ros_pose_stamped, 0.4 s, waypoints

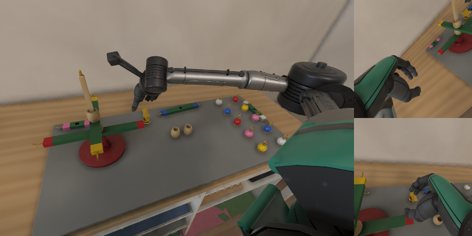R 555 -271 174, 31 24 -92, 68 -73 4, 42, tips 15 18 125, 24 76 125, 6 76 125, -10 40 64, -21 39 58. L 524 200 308, 1 -1 -100, -85 52 -1, 26, tips 15 -27 124, 24 -67 125, 6 -68 125, -10 -40 66, -22 -39 60. Base. Head -40 34. Camera 135 -57 517, 54 -53 -65, -64 -77 10
right_pose: {position: {x: 0.5552, y: -0.2715, z: 0.1744}, orientation: {x: -0.910, y: -0.362, z: -0.192, w: 0.056}}
right_gripper: {position: 0.0423}
right_thumb: {thumb_x: 0.0150, thumb_y: 0.0183, thumb_z: 0.1247}
right_index: {index_x: 0.0240, index_y: 0.0755, index_z: 0.1254}
right_middle: {middle_x: 0.0065, middle_y: 0.0756, middle_z: 0.1254}
right_ring: {ring_x: -0.0100, ring_y: 0.0401, ring_z: 0.0638}
right_little: {little_x: -0.0214, little_y: 0.0388, little_z: 0.0582}
left_pose: {position: {x: 0.5244, y: 0.1997, z: 0.3082}, orientation: {x: -0.488, y: 0.873, z: -0.004, w: 0.001}}
left_gripper: {position: 0.0256}
left_thumb: {thumb_x: 0.0152, thumb_y: -0.0268, thumb_z: 0.1240}
left_index: {index_x: 0.0237, index_y: -0.0670, index_z: 0.1253}
left_middle: {middle_x: 0.0060, middle_y: -0.0677, middle_z: 0.1254}
left_ring: {ring_x: -0.0098, ring_y: -0.0404, ring_z: 0.0657}
left_little: {little_x: -0.0215, little_y: -0.0386, little_z: 0.0598}
base: {forward: 0.0000, left: 0.0000, turn_left: 0.000}
head: {pan: -0.698, tilt: 0.599}

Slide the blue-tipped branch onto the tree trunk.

right_pose: {position: {x: 0.5694, y: -0.4131, z: 0.1300}, orientation: {x: -0.858, y: -0.503, z: -0.098, w: 0.030}}
right_thumb: {thumb_x: 0.0149, thumb_y: 0.0176, thumb_z: 0.1247}
right_index: {index_x: 0.0240, index_y: 0.0760, index_z: 0.1255}
right_middle: {middle_x: 0.0065, middle_y: 0.0757, middle_z: 0.1254}
right_ring: {ring_x: -0.0100, ring_y: 0.0402, ring_z: 0.0658}
right_little: {little_x: -0.0209, little_y: 0.0390, little_z: 0.0590}
left_pose: {position: {x: 0.5243, y: 0.1999, z: 0.3082}, orientation: {x: -0.488, y: 0.873, z: -0.004, w: 0.001}}
left_gripper: {position: 0.0257}
left_thumb: {thumb_x: 0.0156, thumb_y: -0.0259, thumb_z: 0.1245}
left_index: {index_x: 0.0237, index_y: -0.0673, index_z: 0.1258}
left_ring: {ring_x: -0.0099, ring_y: -0.0405, ring_z: 0.0655}
left_little: {little_x: -0.0213, little_y: -0.0386, little_z: 0.0599}
base: {forward: 0.0001, left: -0.0001, turn_left: 0.000}
head: {pan: -0.698, tilt: 0.598}
